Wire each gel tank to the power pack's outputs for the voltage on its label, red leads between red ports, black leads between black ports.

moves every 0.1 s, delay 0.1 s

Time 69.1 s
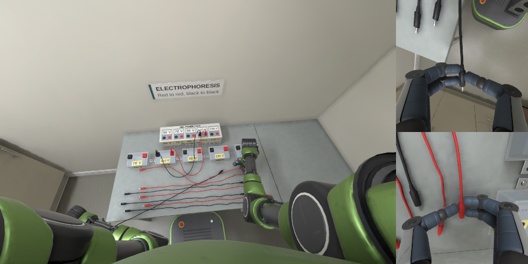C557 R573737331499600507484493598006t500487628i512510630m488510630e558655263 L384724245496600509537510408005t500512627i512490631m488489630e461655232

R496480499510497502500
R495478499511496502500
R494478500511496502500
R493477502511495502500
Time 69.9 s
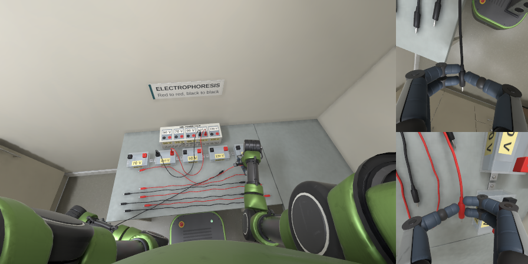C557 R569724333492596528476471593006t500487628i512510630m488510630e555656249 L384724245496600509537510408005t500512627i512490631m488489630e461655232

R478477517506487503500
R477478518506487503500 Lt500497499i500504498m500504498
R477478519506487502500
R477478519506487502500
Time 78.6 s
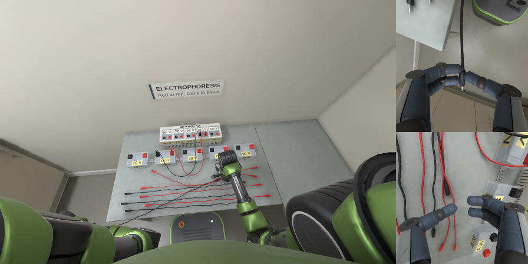C557 R536723319488595529466469589016t500483629i512516630m488517630e558656235 L375724240496600509537510408006t500513628i512490631m488489631e455656235

R529525508490505496500t500502500i500498500m500499500
R525524507490504496500t500503499i500497499m500498499
R517521505490503496500t500500501i500499500m500499500
R510517504491501496500i500500501
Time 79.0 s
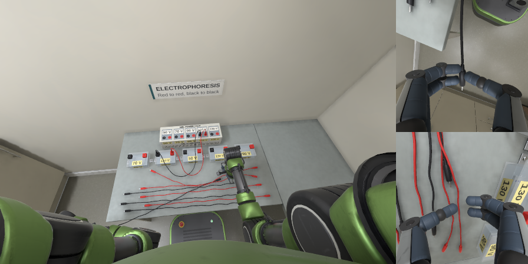C557 R547731322493598518470480593013t500485628i512515630m488516630e555656244 L375724240496600509537510408006t500513628i512490631m488489631e455656235

R504515502491500496500i500501501
R501514501492500497500
R500514500492500498500
R500514500494500498500
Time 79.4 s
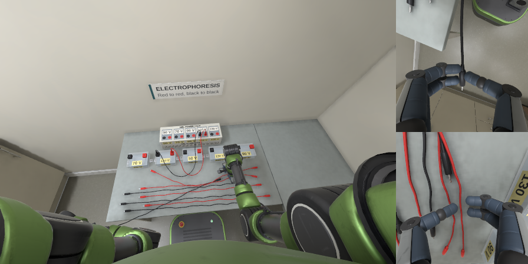C557 R549737323498600508470492595013t500484629i512514630m488515630e554656253 L375724240496600509537510408006t500513628i512490631m488489631e455656235

R500515499
R500515499
R500511499
Rt500503501i500496500m500496500
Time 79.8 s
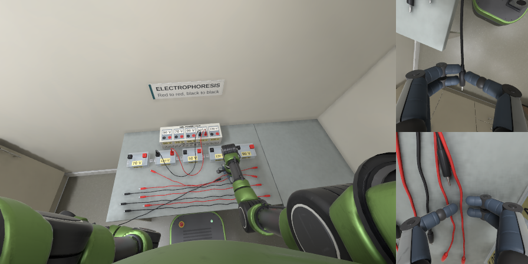C557 R549742323500600502470498596013t500485628i512515631m488515630e554656258 L375724240496600509537510408006t500513628i512490631m488489631e455656235

Ri500495500
R500506500m500496500
Rt500502503i500496501m500496501
Ri500496501m500496501
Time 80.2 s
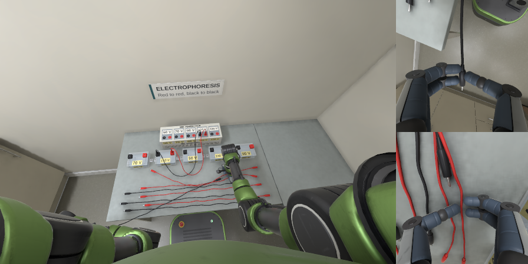C557 R549743323500600502470498595005t500489627i512511630m488512630e554656259 L375724241496599509537510408006t500513628i512490631m488489631e455656236

Rt500502503i500496501m500496501
Rt500502503i500496501m500496501
Ri500496501m500496501
Rt500502502i500496500m500496500
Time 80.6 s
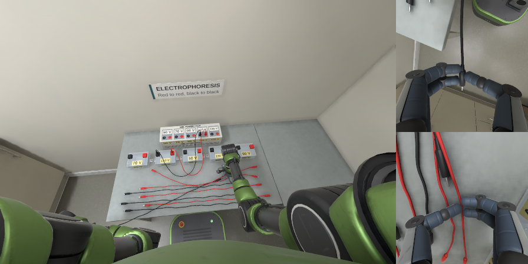C557 R549742323500600502470498595000t500492627i512507630m488508630e554656259 L375724240496600509537510408006t500513628i512490631m488489631e455656236

Rt500498502i500495500m500495500
Ri500495500m500495500
Ri500495500m500495500
Rm500495500
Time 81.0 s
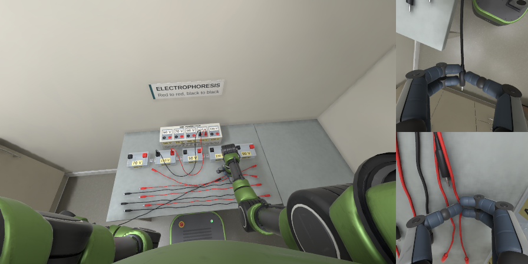C557 R549742323500600503470497595000t500491628i512504631m488505631e554656259 L375724240496600509537510408006t500513628i512490631m488489631e455656236

Rt500501500i500499499m500499499
Rt500503499i500498498m500498498
Rt500504499i500497498m500497498
R501505498
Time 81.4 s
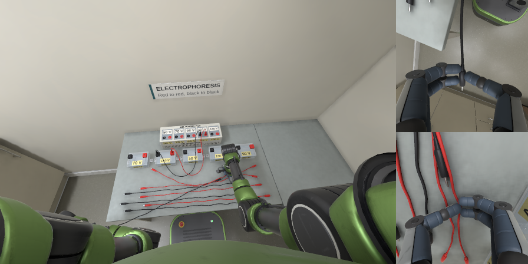C557 R549742323500600502470498595000t500491627i512504630m488504630e554656259 L375724240496600509537510408006t500513628i512490631m488489631e455656236

R501501499
R501496499
R501493499
R500491499
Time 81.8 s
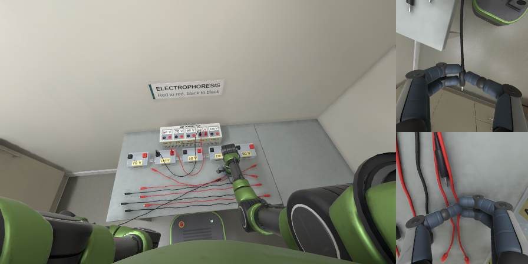C557 R549742323500600502470498595000t500492628i512504630m488504630e554656258 L375724240496600509537510408006t500513628i512490631m488489631e455656235

R500493499501500501500
Rt500504498
hold
Ri500496498
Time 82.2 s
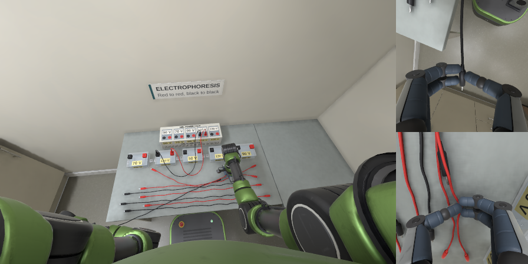C557 R549740323499600503470497595000t500492628i512504631m488504631e554656257 L375724240496600509537510408006t500513628i512490631m488489631e455656235

hold
hold
R500496498502500500500
R500492497505500501500
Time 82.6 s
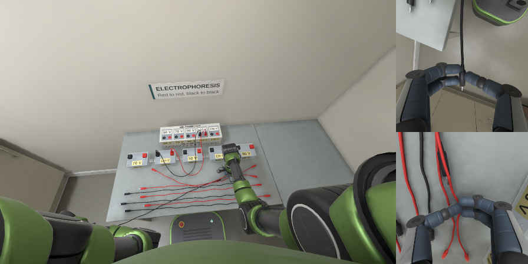C557 R549740323499600503470497595000t500492628i512503631m488504631e554656257 L375724240496600509537510408006t500513628i512490631m488489631e455656235

R499489496507500502500
R499489496507500502500
R499489496507500502500
R500489496507500502500
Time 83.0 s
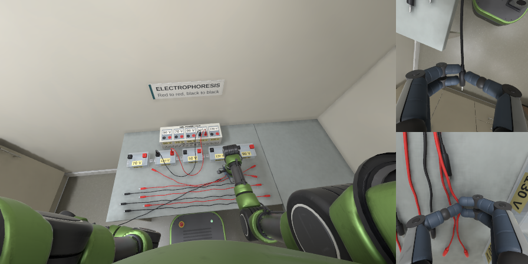C557 R549737322497600509470490595000t500492628i512503631m488504631e555656251 L375724240496600509537510408006t500513628i512490631m488489631e455656235

R499489491507500502500
R499490487507500502500
R498494478506500502500
R498497472
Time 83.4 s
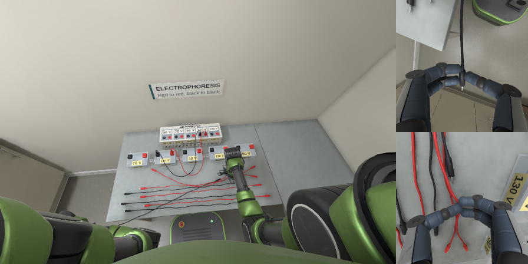C557 R548733320495598517471482594000t500492628i512503631m488504631e555656243 L375724240496600509537510408006t500513628i512490631m488489631e455656235

R497500468503500501500
R497501468
R498507473500500500500
R498512481497500499500
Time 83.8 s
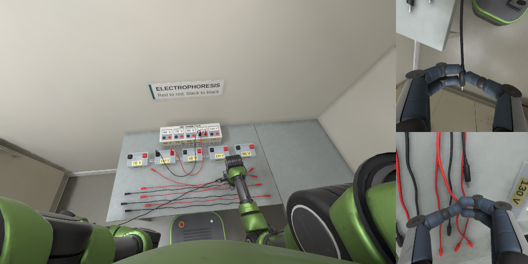C557 R547733311494598521471478593000t500492628i512503631m488504631e557655232 L375724240496600509537510408006t500513628i512490631m488489631e455656235

R499516488495500499500
R499516493494500498500
R500511496t500500499i500501499m500501499
R500506498t500494501i500509500m500509500
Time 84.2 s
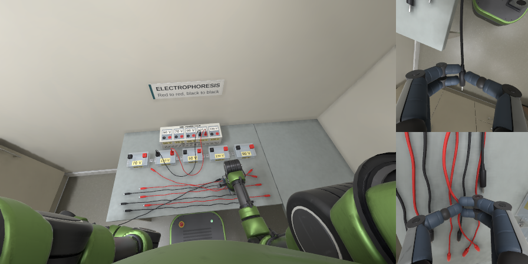C557 R546737306495598517471482594000t500492628i512503631m488504631e558655231 L375724240496600509537510408006t500513628i512490631m488489631e455656235

Rt500489501i500515500m500514500
Rt500489501i500514500m500514500
Rm500509500
Rt500497500i500504500m500504500
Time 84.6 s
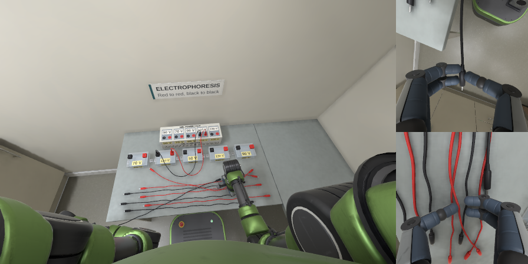C557 R546739305496599515471484594014t500483629i512514630m488515631e558655232 L375724240496600509537510408006t500513628i512490631m488489631e455656235

Rm500501500
R500498500 Lt500497499i500501500
R499492501501500501500
R497484502502500501500
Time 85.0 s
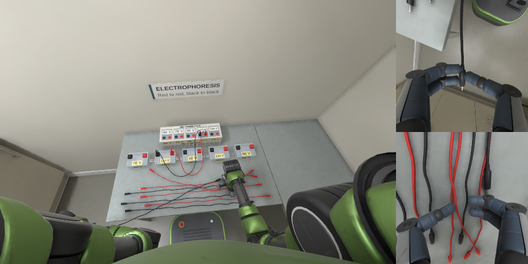C557 R546739305496599515471484594021t500480629i512518630m488519631e558655232 L375724240496600509537510408006t500513628i512490631m488489631e455656235

R492481505503500501500t500502499i500499499m500498499
R486482508503499501500t500502500i500499500m500498500
R478489512502498501500
R472496515502497501500t500503498i500497499m500498499
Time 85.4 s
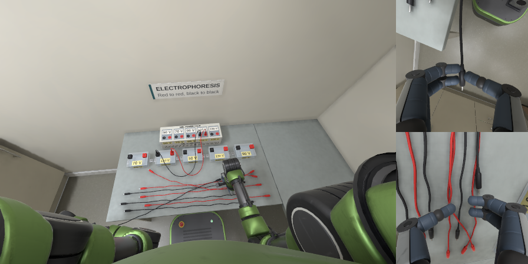C557 R544733307495598518471481594019t500481629i512518630m488518630e558655231 L375724240496600509537510408006t500512628i512489631m488489631e455656235

R471500516t500500501i500499500m500500501
R474501514501498501500
R483500510i500501501m500500501
R492500504500499500500
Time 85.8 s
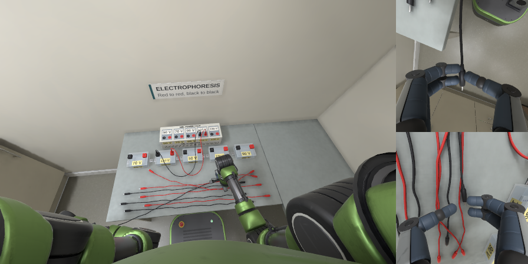C557 R535732312494598520468479593017t500482629i512516630m488517631e558656237 L375724240496600509537510408006t500512628i512489631m488489631e455656235

hold
hold
hold
Lt500497498i500503498m500502500
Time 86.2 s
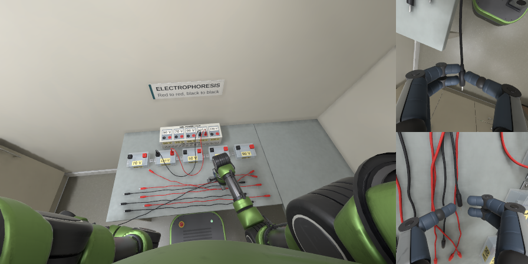C557 R533733313494598520468479592018t500482630i512517631m488517631e558656239 L375724240496600509537510408006t500512628i512489631m488489631e455656235

hold
hold
hold
R500506499497499499500t500502499i500499500m500499499
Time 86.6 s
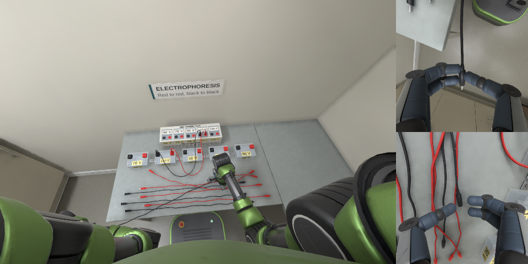C557 R533733313494598520467479592018t500482630i512517631m488517631e558656239 L375724240496600509537510408005t500512628i512490631m488489632e455656235

R500512499493498498500t500504498i500498499m500497499
R500515500491498497500t500502499i500499500m500499499
R500514501491498497500t500503499i500498499m500497499
R500512500493499497500t500499501i500499500m500500501
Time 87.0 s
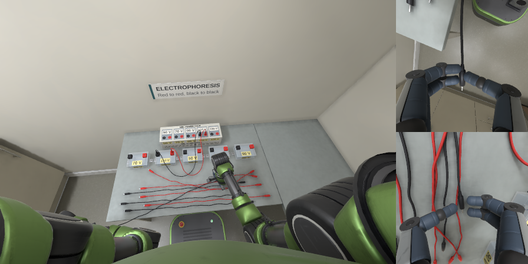C557 R532736313495599514466486593014t500484629i512516630m488515630e557656243 L375724240496600509537510408005t500511627i512490631m488489632e455656235

R500511500494499498500m500500501
R500508502495499498500t500499501
R499506504496499499500 Li500502499m500503498
R497503508
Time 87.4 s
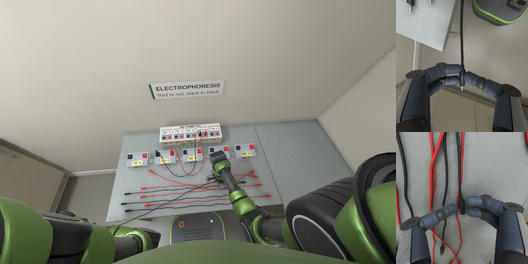C557 R532740313498600506464494593014t500484629i512515630m488515631e555656249 L375724240496600509537510408005t500511627i512490631m488489632e455656235

R496502510
R496502511 Lt500499501i500502499m500503499
R497504509 Lt500499501i500502499m500502499
R498507505 Lt500499503i500504501m500504501
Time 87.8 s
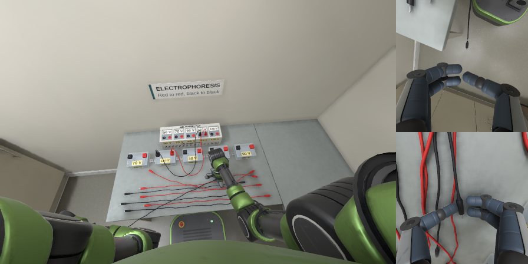C557 R531741316499600504464496593014t500484629i512515630m488515631e553656254 L375724240496600509537510408001t500509627i512492630m488492630e455656235

R499509502 Lt500498502i500504501
R500508500 Lt500497502
Rt500502502i500496501m500495500 Lt500500501i500501500m500501500
Rt500502502 Lt500498499i500502499m500502499
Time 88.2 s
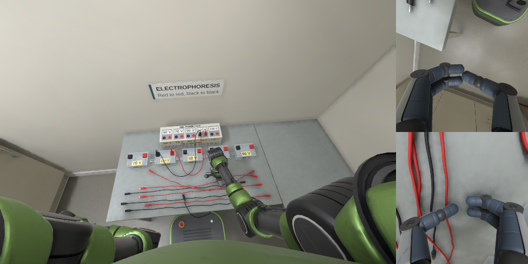C557 R531742318499600503464496593012t500486627i512515630m488515631e552656257 L375724240496600509537510408000t500508629i512495631m488495631e455656236

Ri500495500m500495500 Lt500496497i500504498m500504498
Rt500502502i500495500m500495500 Lt500495497
Ri500495500m500496500
R501500500t500502503m500496501 Lt500499500i500501500m500501500
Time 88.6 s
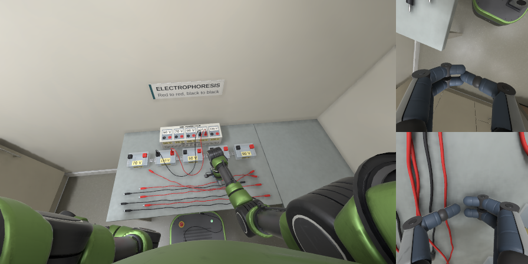C557 R531743318499600504464496593003t500489627i512510630m488510630e552656257 L375724240496600509537510408000t500506628i512497630m488497630e455656236

Rt500502503i500496501m500496501 Li500500499
Ri500497501 Li500500499
Rt500503501 Li500500499m500500499
Rt500501500i500499499m500498499 Li500501500
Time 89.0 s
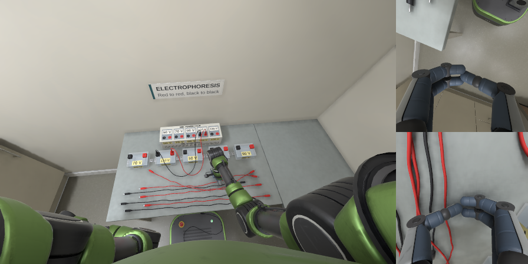C557 R531742318499600504464496593000t500493628i512506631m488505631e552656256 L375724240496600509537510408000t500506629i512497630m488497631e455656235

Rt500502499i500498498m500497498
Rt500503499i500496498m500496498
Lm500501500
hold
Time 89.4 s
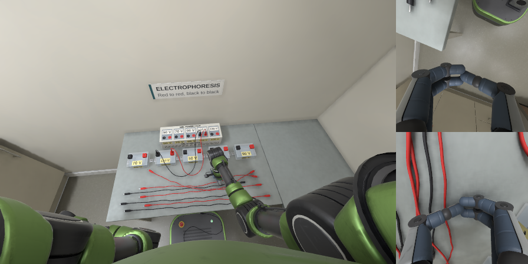C557 R531742318499600504464496593000t500494628i512504630m488503630e552656256 L375724240496600509537510408000t500506629i512496630m488496630e455656235

Rt500502499
hold
hold
hold
